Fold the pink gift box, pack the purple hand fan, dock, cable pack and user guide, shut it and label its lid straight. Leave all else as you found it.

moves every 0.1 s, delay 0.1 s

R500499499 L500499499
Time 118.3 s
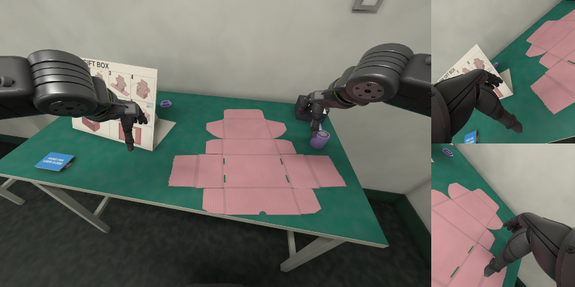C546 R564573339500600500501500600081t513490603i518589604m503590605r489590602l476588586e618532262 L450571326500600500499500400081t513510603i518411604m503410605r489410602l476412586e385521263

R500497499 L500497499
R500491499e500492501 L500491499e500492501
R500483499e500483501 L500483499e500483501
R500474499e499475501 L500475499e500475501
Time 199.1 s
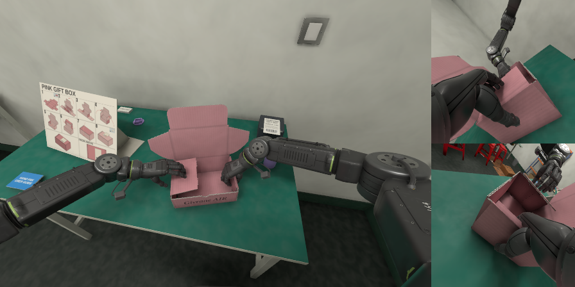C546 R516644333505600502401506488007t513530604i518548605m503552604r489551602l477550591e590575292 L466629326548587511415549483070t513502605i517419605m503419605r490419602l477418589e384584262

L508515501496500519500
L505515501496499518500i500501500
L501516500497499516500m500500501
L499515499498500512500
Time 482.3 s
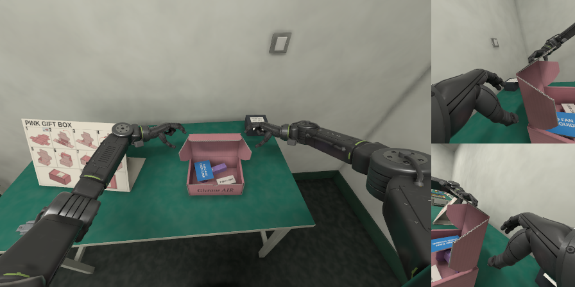C546 R535621372433574499444450566061t513502605i520576605m505576605r492534556l482533550e590571292 L465621372567574500445550433061t513498604i520424605m505424605r492466555l482468550e418599283

R474498492 L526498493
R475500491 L524500493
R478501489 L523501490
R480501485 L520501487
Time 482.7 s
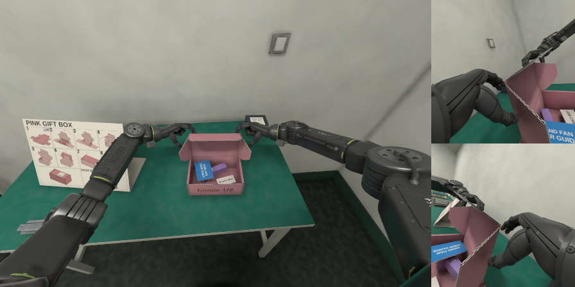C546 R526621371433574500444450566061t513502605i520576605m505576605r492534556l482533550e590571293 L474621371567575501445550433062t512498604i520424605m505424605r492466555l482468550e420602283

R486501481 L514501482
R493502479 L508503479e491508487
R498505477 L503506477t502498501
R500508476 L501508475
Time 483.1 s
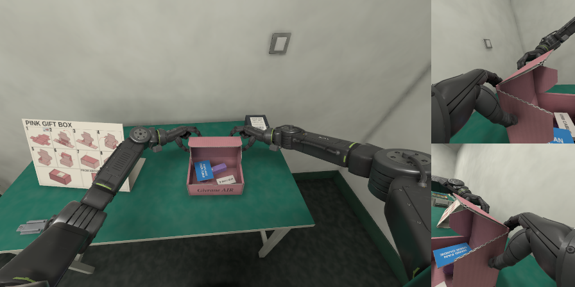C546 R522622365433574500444450566062t511502604i520576605m505576605r492534556l482533550e595571290 L479621365566575501445550433063t511499604i520424605m505424605r492466555l482468550e417605278

R500511475t502501500 L500511475t503498501
R501514476 L500514475
R501517477t502501500 L499517477
R502519479t502501500 L499519479t501501500
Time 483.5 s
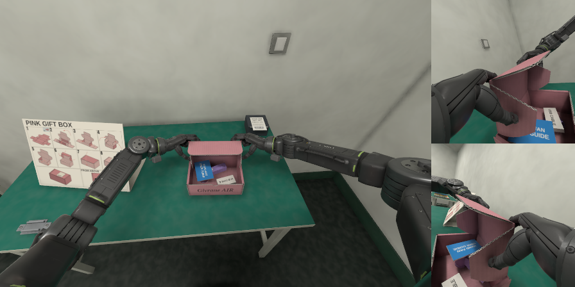C546 R522626357433574500445450566062t512502604i520577605m505576605r492534556l482533550e599574285 L479626357567575501446550433062t513498605i520422605m505424605r492466555l482468550e413609270

R501518483 L499518483t500496500i500505500m500503500
R500516486 L500517487t500489500i500508501m500506500r500500498l500500498
R500512491 L500512491t500482499i499511500m500509499
Ri500497501 Lt501492500i499507501m500504500r500500497l501500498
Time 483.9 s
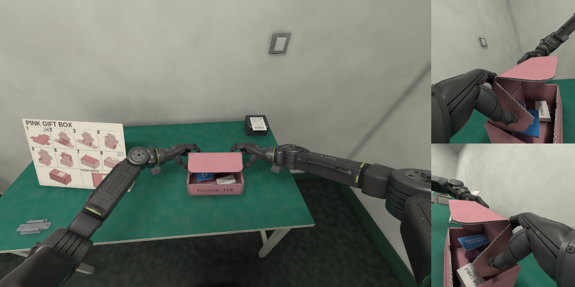C546 R522632352433574500445450566062t513502604i520578605m505576605r492534556l482533550e601578282 L478632352567574501446550433055t512493605i520423605m505427605r492466554l482468549e413612266

Li500507500m500504500l501500498
Ri500499500 Lt501501500i500506500r500500498
Lt501502500i500505500m500502500r500500498l500500498
Lt501503500m500501500l500499499
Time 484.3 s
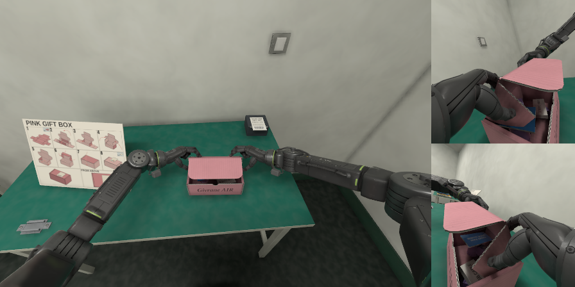C546 R522633351433574500444450566061t513502604i520576606m505576605r492534556l482533550e601578282 L478633351567574501446550433048t512489605i520426605m505430605r492467552l483468547e413612266

Lt501503500i499503500m500499500r500499499
Lt501503500
R500498498 Li499502500r500499501l500500501
Lt501502500i500502500r500500502l500500502
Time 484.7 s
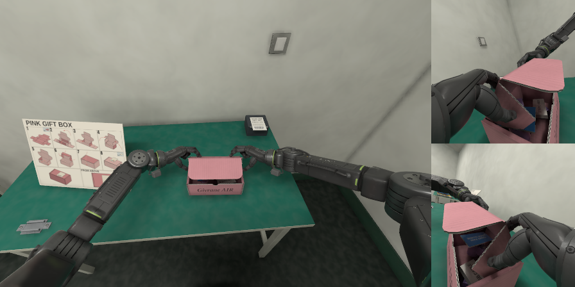C546 R522633351433574500444450566061t513502604i520576605m505576605r492534556l482533550e601578282 L478633351567574501446550433052t512492605i520426605m505429605r492466551l482467546e413612266

Rt500501501
Lm500499500r500500502
R499499499 Ll500500501
hold
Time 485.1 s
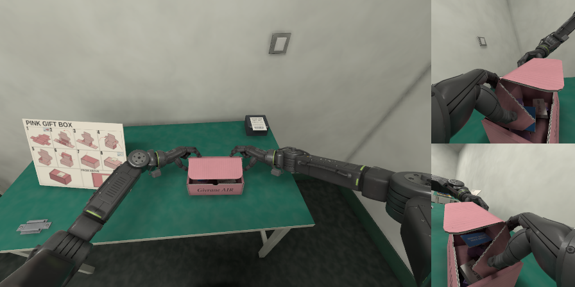C546 R522633351433574500444450566061t513502605i520576605m505576605r492534556l482533550e601578282 L478633351567574501445550433054t512494605i520426605m505429605r492466553l482467548e413612266

R501499499 L496494497l500500501
R505500499 L485479492t501501500r500500501
R509500499t500498500i500499500 L477465485
R511500498t500505500i500494500m500496500r500500499l500500499 L478455475
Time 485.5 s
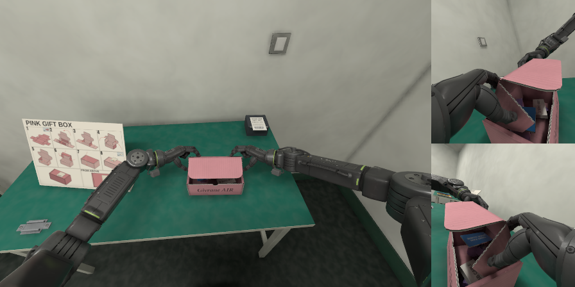C546 R523633351433574500444450566062t513503605i520577605m505576605r492534556l482533550e601578282 L475629349567574501445550433054t513495605i520427605m505428605r492466554l482467549e408610263

R511501499r500500498l500500498 L488455467501499500500t500503500i500496500m500495500r500500501l500500501
R508503501 L503460461502496502500
R504506504t500497499i500500501m500503500r500500501l500500501 L518469458504493504500
R501507505l500500501 L533482457508489507500
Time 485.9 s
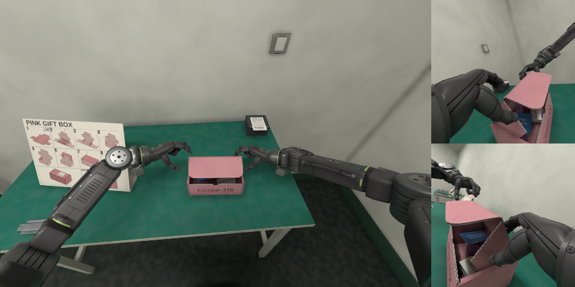C546 R527634352433574500445450566055t513507605i520576605m505573605r492534554l482533549e602578282 L472615339565576505447550432060t513497605i520424605m505424605r492466555l482467550e397605255

R500508506m500503500 L544494458511486508500
R500507506 L551502462513484509500
R500506505i499497500 L553507469513483508500
L553512478511484508500
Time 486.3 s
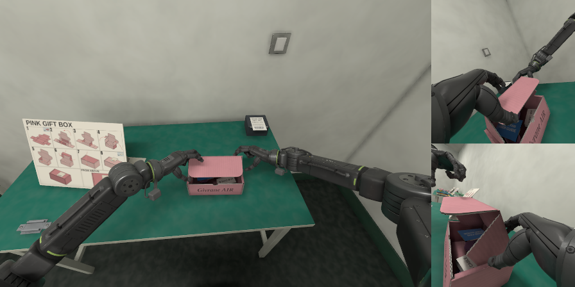C546 R527636354433574500444450566062t513502604i520579606m505576605r492534556l482533550e599580283 L487613325554580525453553430061t513497605i520424605m505424605r492466555l482467550e405615246

Ri499496500 L553517487509487507500
R500500500i500496500 L552523498506491505500
L544528505504495503500
Ri500496500 L528534506504498500500
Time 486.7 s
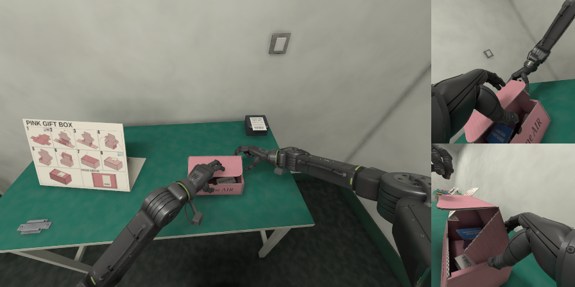C546 R527637355433574500445450566062t513502604i520578605m505576605r492534556l482533550e598580284 L505620322544580540460558429061t513497605i520424605m505424605r492466555l482467550e429627239

Ri500496500 L512537505506500498500
L502537506509501496500
Ri500496500 L498534508510500495500
L498531511510500495500
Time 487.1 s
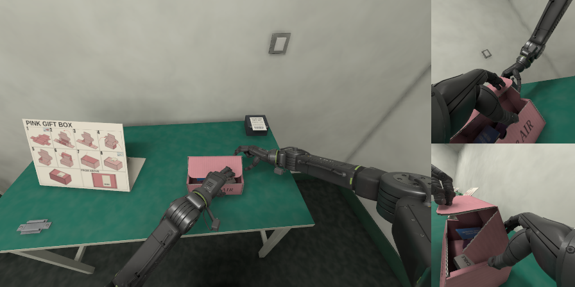C546 R527637355433574500445450566061t513502604i520576605m505576605r492534556l482533550e598580284 L510632325546576547462564433062t513498605i520424605m505423605r492466555l482467550e431628235

R500500498 L499527512510500495500
R500501497 L500523512510500494500
R500503495 L500520510508500495500m500502501
R499504494 L499518506505500497500
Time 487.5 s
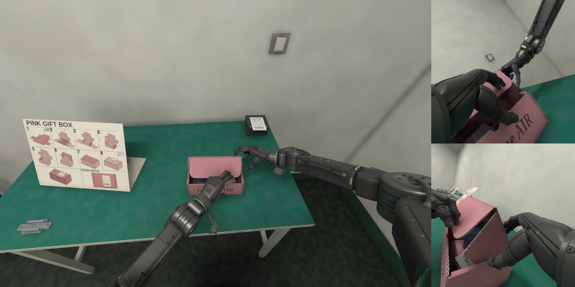C546 R527637355433574500445450566061t513502604i520576605m505576605r492534556l482533550e598581284 L510641329551566555467575442062t513498605i520424605m505423605r492466555l482467550e433628235

R499504494 L499514503
R500503495i500497501
L500503500m499501500
Ri500497501
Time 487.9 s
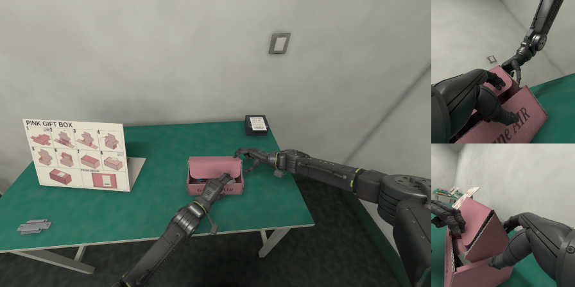C546 R527639353433574500445450566061t513502604i520577605m505576605r492534556l482533550e599581283 L510645331552563557468577444061t513498605i520424605m506424606r492466555l482467550e433628235

R499500499
hold
L499500499
R499501498 L499502499m499500500
R499503496 L499507499
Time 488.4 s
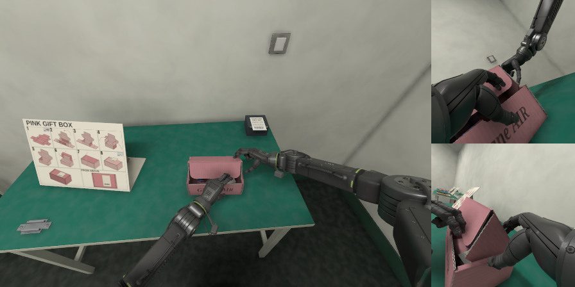C546 R527639353433574500445450566062t513502604i520577606m505576605r492534556l482533550e599582283 L510645331552563557468577444061t513498605i520424605m505424605r492466555l482467550e433628235

R499506494 L499510499
R499508493 L499510499m499499500
R499508493i500496500 L499507499
R499509492i499495500 L500503497
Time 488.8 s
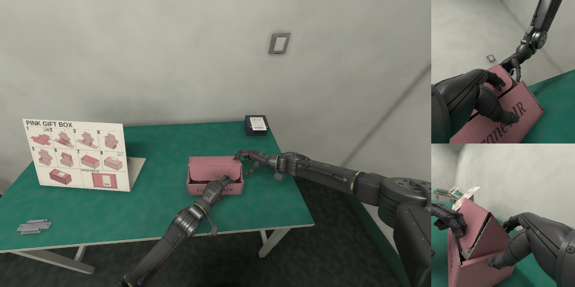C546 R527641351433574500445449566063t513502604i520578605m505578605r492534556l482533550e599583282 L510649331552563557468577444060t513498605i520424605m505426605r492466555l482467550e434628235

R499509492 L500500492m500497500
R499509493 L500495486499500500500
R499509493i500494500m500497500 L499490479497500501500m500496500
R498509493 L499481471494500503500
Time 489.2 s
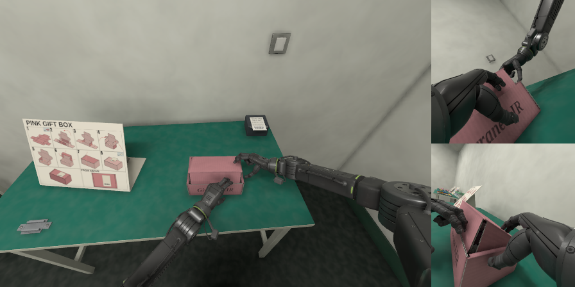C546 R527644349433574500445449566062t513502604i520576605m505579605r492534556l482533550e599585280 L510648326552564556468576443061t513498605i520424605m505423605r492466555l482467550e434629231

R498509493 L500479469493500504500m500499500
R499509492m500495500 L500484478m500501500
R499509493i500498500
R499510495i500500501m500494501
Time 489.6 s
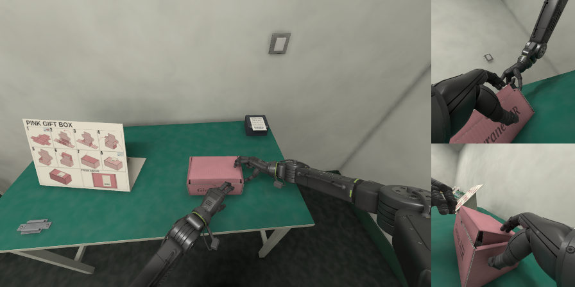C546 R527647348433574500445449566061t513502604i520572605m505580605r492534556l482533550e599587280 L510642319549569552465571439062t513498605i520424605m505423605r492466555l482467550e432628225

R499508497i500503500m500493501
R499506497i500504500m500492501 L499500499500500500500
hold
Rm500492500
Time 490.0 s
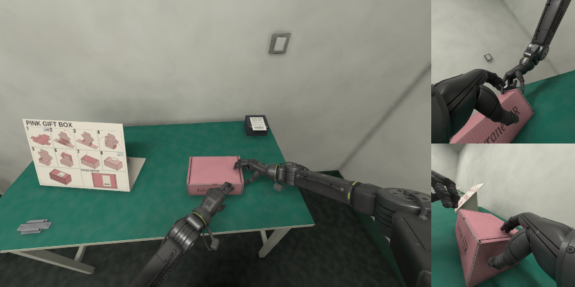C546 R527649347433574500445449566062t513502604i520576605m506578606r492534556l482533550e598588279 L510643318549570552465571439062t513498605i520424605m505423605r492466555l482467550e432628224

hold
Rm500492500
hold
Rm499492499
hold
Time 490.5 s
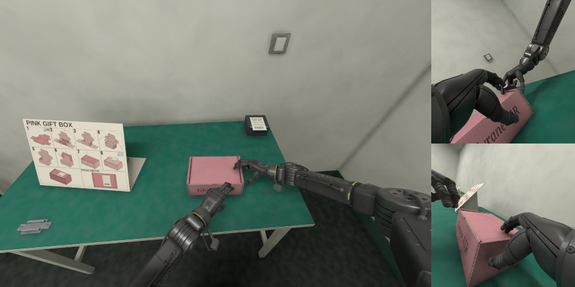C546 R527649347433574500445449566061t513502604i520576605m506576606r492534556l482533550e598588279 L510643318549570552465571439062t513498605i520424605m505423605r492466555l482467550e432628225

hold
L499499499
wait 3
R502490499m499494500 L499482493
R505478499 L499464486
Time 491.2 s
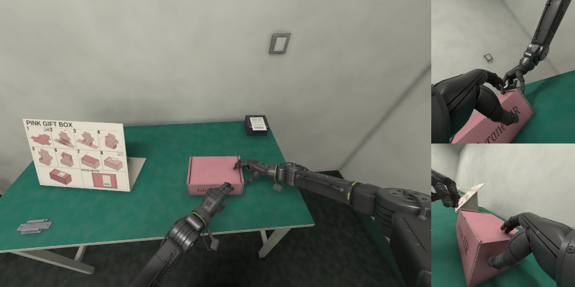C546 R527649347433574500444449566060t513502604i520576605m505573605r492534556l482533550e599587279 L510641318549570552465571438062t513498605i520424605m505423605r492466555l482467550e432628224

R511462499m499499500 L500451481
R515452496m500504500 L500448480
R512446480m500506500 L500448480
R506447465 L499451481
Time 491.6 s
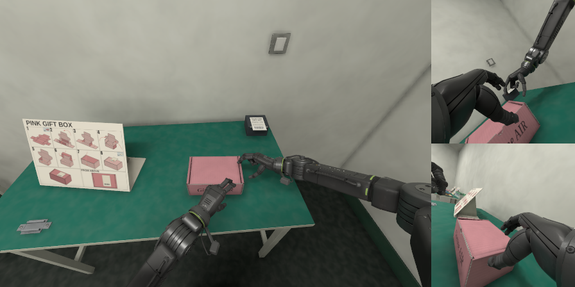C546 R531634345433574501444450566060t513502604i520576605m505574605r492534556l482533550e607577276 L510623311549570552465571438062t513498605i520424605m505423605r492466555l482467550e432628220

R501463467 L499466487
R499481480 L499483493
hold
hold
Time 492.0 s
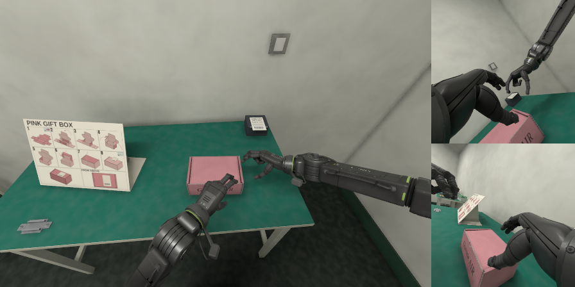C546 R532624337433574501445450566061t513502604i520576605m505576605r492534556l482533550e614571271 L510615309549570552465571439062t513498605i520424605m505423605r492466555l482467550e433628220

L499500500
hold
hold
L499499498
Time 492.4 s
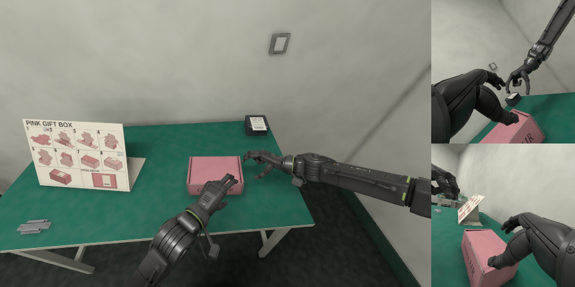C546 R532624337433574500444450566061t513502604i520576605m505576605r492534556l482533550e614571270 L510615308549570552465571439062t513498605i520424605m505423605r492466555l482467550e433628220

L499499498
hold
hold
R499499498
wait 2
